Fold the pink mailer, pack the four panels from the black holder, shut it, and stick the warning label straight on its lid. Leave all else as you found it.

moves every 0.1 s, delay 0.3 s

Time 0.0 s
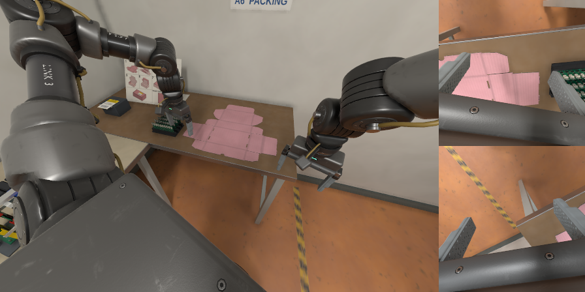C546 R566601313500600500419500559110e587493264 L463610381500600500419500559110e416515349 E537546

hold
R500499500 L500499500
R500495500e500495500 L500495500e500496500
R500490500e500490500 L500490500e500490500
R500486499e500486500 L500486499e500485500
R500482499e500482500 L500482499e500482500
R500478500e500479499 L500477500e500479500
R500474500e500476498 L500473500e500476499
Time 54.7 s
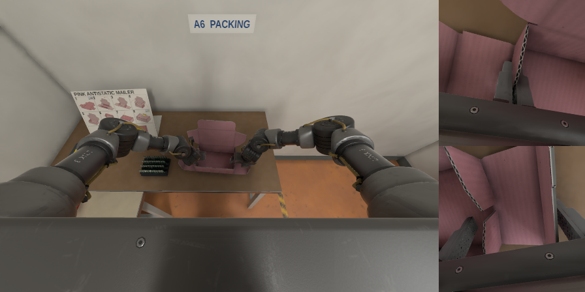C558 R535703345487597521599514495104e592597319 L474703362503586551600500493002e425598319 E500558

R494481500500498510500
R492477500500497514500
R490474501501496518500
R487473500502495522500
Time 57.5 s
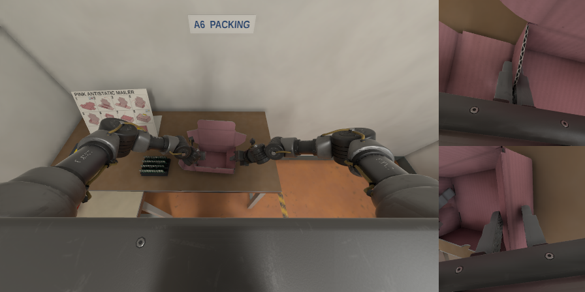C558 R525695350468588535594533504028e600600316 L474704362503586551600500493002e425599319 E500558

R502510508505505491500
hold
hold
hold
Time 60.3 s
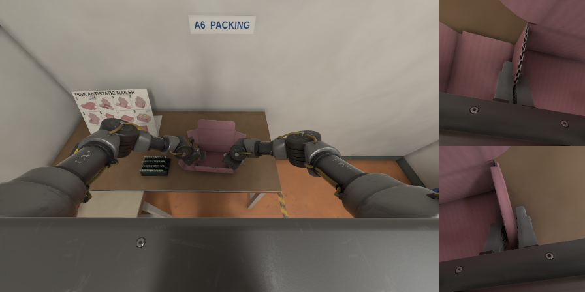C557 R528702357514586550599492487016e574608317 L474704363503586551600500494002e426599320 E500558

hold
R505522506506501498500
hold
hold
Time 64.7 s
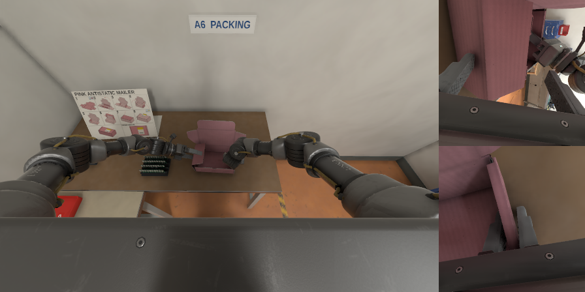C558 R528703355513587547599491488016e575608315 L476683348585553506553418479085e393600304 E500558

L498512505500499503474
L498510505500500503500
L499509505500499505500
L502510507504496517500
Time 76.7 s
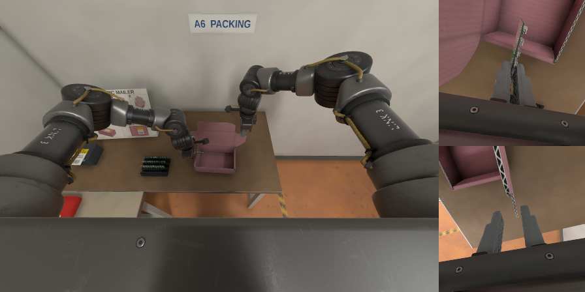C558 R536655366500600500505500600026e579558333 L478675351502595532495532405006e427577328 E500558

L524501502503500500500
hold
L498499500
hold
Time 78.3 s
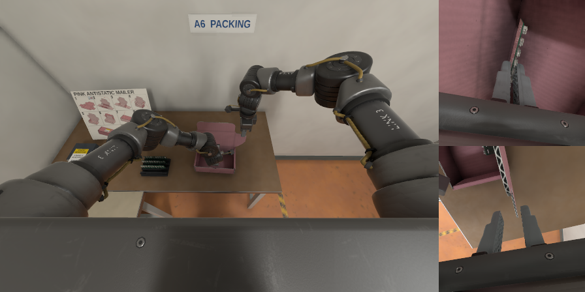C558 R535655366500600500505500600026e579558333 L501695359503584555495555416006e450594322 E500558

L500503497
L500506492497500500500
L499510489493500500500
L499512489488500501500
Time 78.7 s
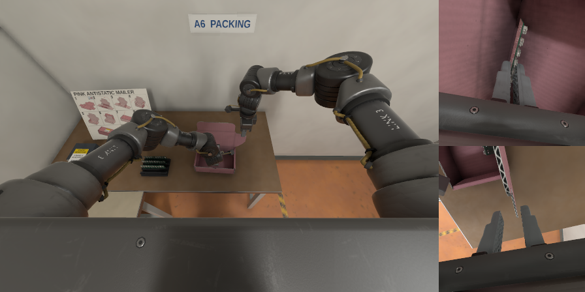C558 R536655366500600500505500600026e579558333 L501696359503584555495555416015e450594322 E500558

L499511489484500501500
L500506488485500501500
L498498487488500501500
L496474489491500501500
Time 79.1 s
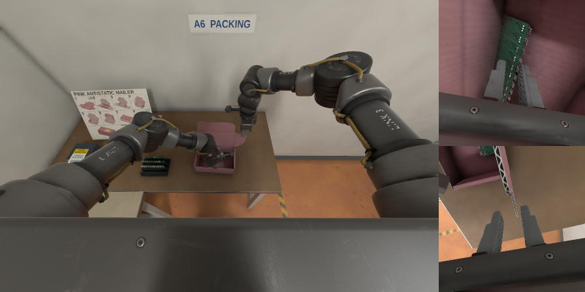C558 R536655366500600500505500600026e579558333 L501700355503590544495544410019e451595321 E500558

L492452492493500500500
L487450493495500500500
L480462493495500501500
L471477493496499501500
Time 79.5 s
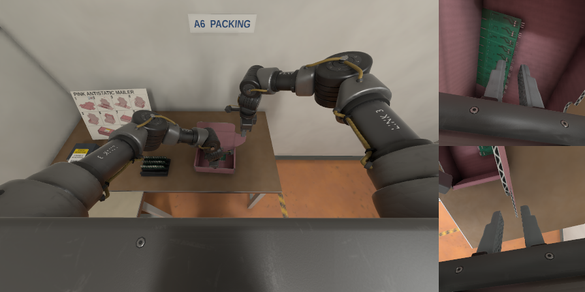C558 R535655366500600500505500600026e578558333 L500697350502595530494530405019e449592323 E500558

L462486494496499500500
L449494493495499500500
L438499492494499500500
L433501490494499500500e443489491
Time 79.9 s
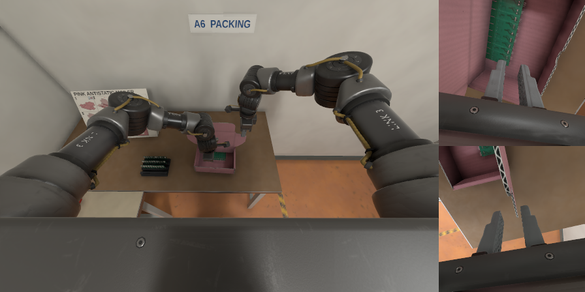C558 R535655366500600500505500600026e578558333 L490680347501597523495523403019e434580328 E500558

L433501490494499500500
L434500491494499501500
L435501490494499501500
L435501490494499500500
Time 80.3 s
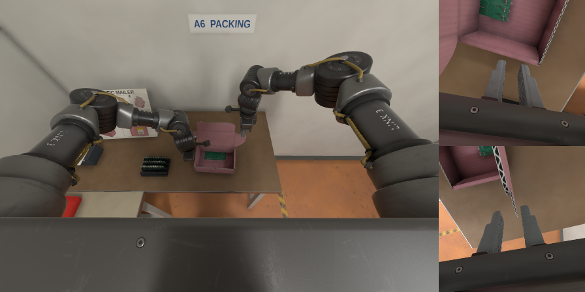C558 R536655366500600500505500600026e579558333 L469679344501599516496516401019e417577325 E500558

L434501491494499500500
L437501492495499500500
L443501492496499501500
L461504493497499501500
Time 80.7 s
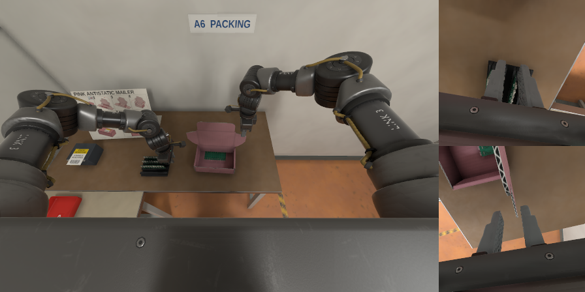C558 R535655366500600500505500600026e579558333 L437680339501600507497507400019e390572315 E500558

L478508497
L490514499498500500500
L495517499
L498512499
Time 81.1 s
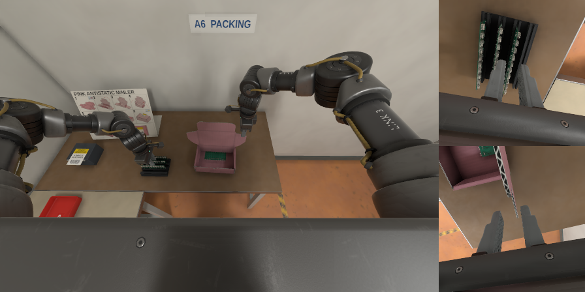C558 R536655366500600500505500600026e579558333 L417681337500600501499501400019e381571308 E500558

hold
hold
hold
hold
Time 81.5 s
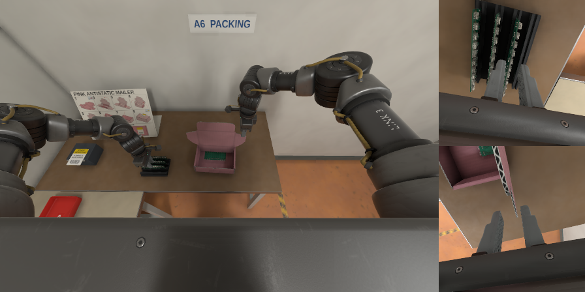C558 R536655366500600500505500600026e579558332 L415687336500600500498500400019e381574307 E500558

hold
L500508501500498500500
L499516502500496500500
L500519501
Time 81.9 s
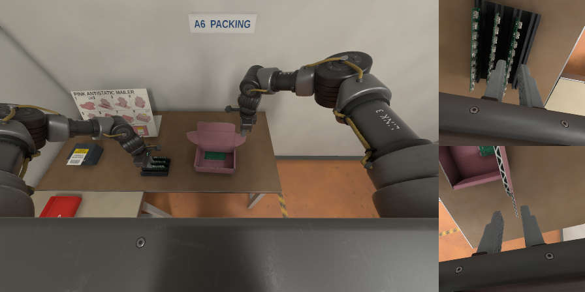C558 R536655366500600500505500600026e579558333 L415686336500600500499500400019e381574308 E500558

L500516501
L500509500
hold
L500500500
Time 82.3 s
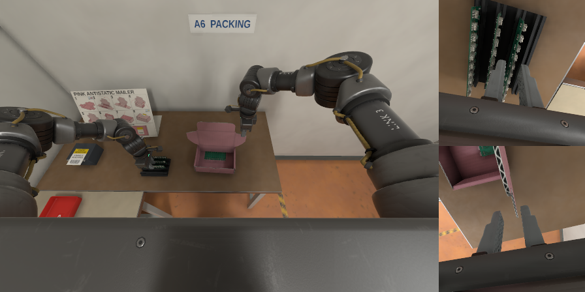C558 R536655366500600500505500600026e579558333 L415692337500600500502500400019e384578308 E500558

hold
L500500499500500500495
hold
hold
L500500500500500500496
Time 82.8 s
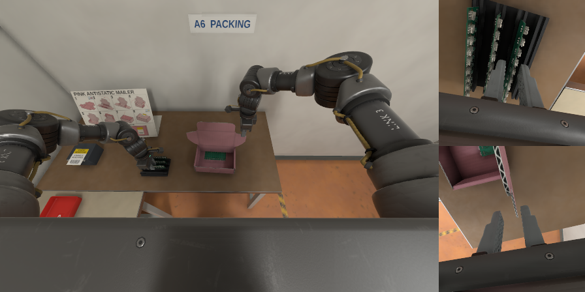C558 R536655366500600500505500600026e579558333 L415694337500600500502500400019e384579308 E500558

hold
L500500500500500500497
hold
L500500500500500500497
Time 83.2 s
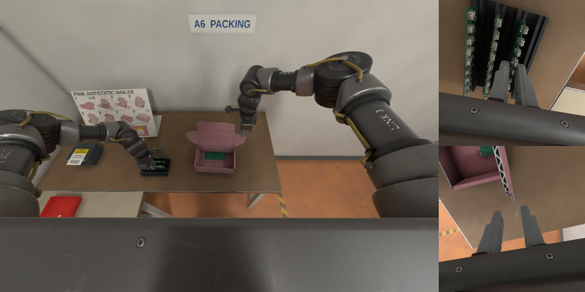C558 R536655366500600500505500600026e579558333 L415694336500600500502500400010e384579308 E500558

hold
L500500499
L500499499500499500505
L500495499
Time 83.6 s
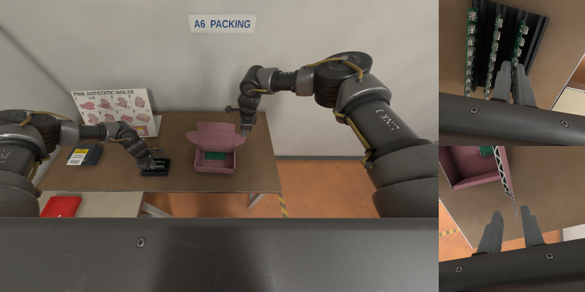C558 R536655366500600500505500600026e579558333 L415694337500600500501500400006e384579308 E500558

L500488499
L501470499e492478501
L502455499
L506457501501500500500
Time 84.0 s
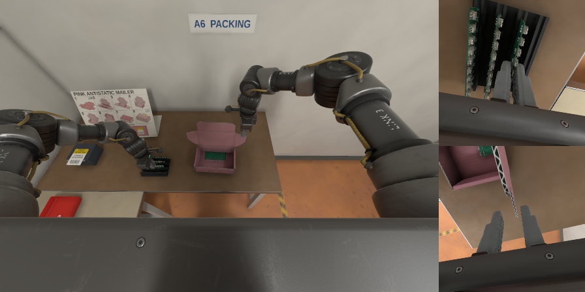C558 R536655366500600500505500600026e579558332 L415692336500600500502500400006e383578307 E500558

L511470502501501500500
L518482505502501500500
L526490508504501500500
L540496512507502500500
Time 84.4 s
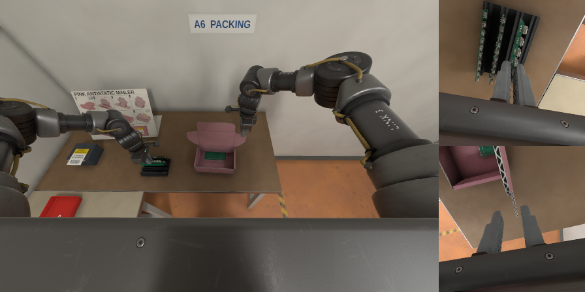C558 R536655366500600500505500600026e579558333 L416678337500600501502501400006e379569308 E500558

L554498514509503500500
L561499515510503500500
L562500515510503500500e544508525
L562501514509503500500
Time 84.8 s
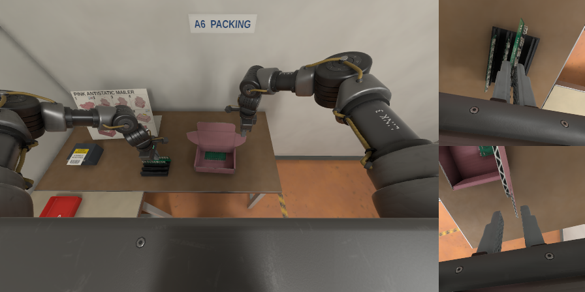C558 R536655366500600500505500600026e579558333 L433674341500599510499510401006e388568314 E500558

L562501513509502500500
L563502511509502499500
L563502509509501499500
L563503508508500499500
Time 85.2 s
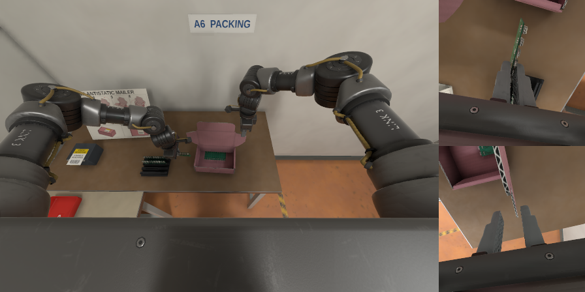C558 R536655366500600500505500600026e579558333 L458674348501597523495523403006e407572323 E500558

L563503507508500500500
L563503507508500500500
L559503506507500499500
L537501503
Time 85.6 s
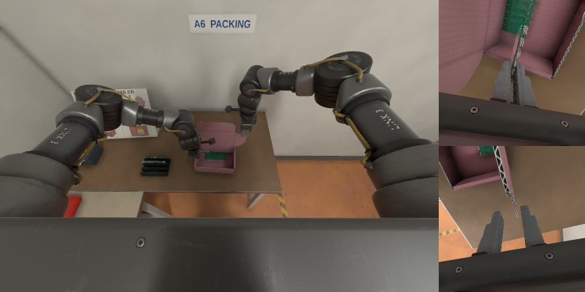C558 R536655366500600500505500600026e579558333 L481675351502594533495533406006e424576327 E500558

L514500500502501500500
hold
L497500500
L498502501
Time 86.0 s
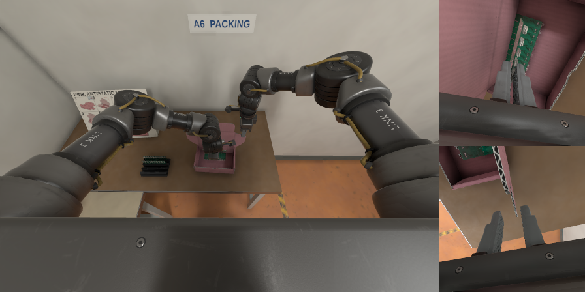C558 R535655366500600500505500600026e578558333 L501676353502591541494541409006e445581328 E500558

L500515506504500499500
L501529510508500499500
L501536512510500499500
L500534511509500499500
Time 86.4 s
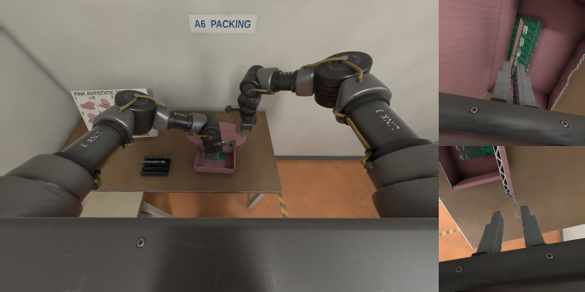C558 R536655366500600500505500600026e579558333 L501678354503591542494542410006e446582327 E500558

L499527508507500500500
L500519505504500500500
L500510502502500500500
L500504501
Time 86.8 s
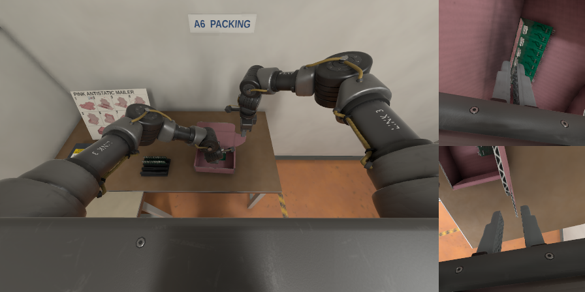C558 R536655366500600500505500600026e579558333 L501692359503585553495553415006e449592323 E500558

hold
hold
hold
hold
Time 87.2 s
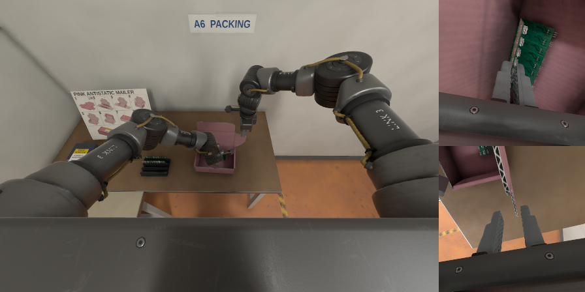C558 R535655366500600500505500600026e579558333 L501695359503584554495554416006e449593322 E500558

L500501498500500500513
L500502496
L499506492497500500500
L499509489494500500500
L499511489488500501500
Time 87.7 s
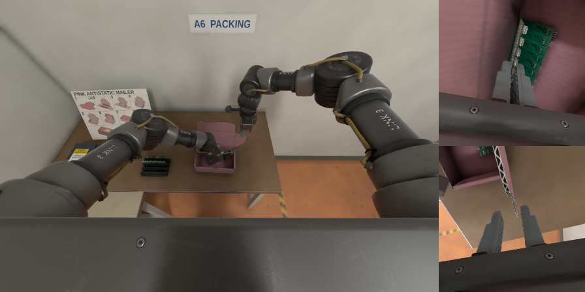C558 R535655366500600500505500600026e579558333 L501695359503584554495554416013e449594322 E500558

L500510489484500501500
L500506488485500501500
L499498487488500501500
L495475489491500501500
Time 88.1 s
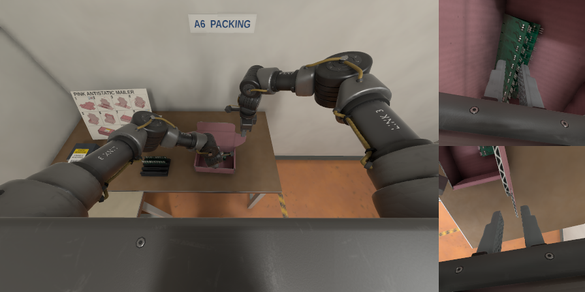C558 R536655366500600500505500600026e579558333 L501699355502590544494544410019e451595321 E500558

L491453491493500500500
L485452494495500500500
L479465495495499500500
L470479496495499501500
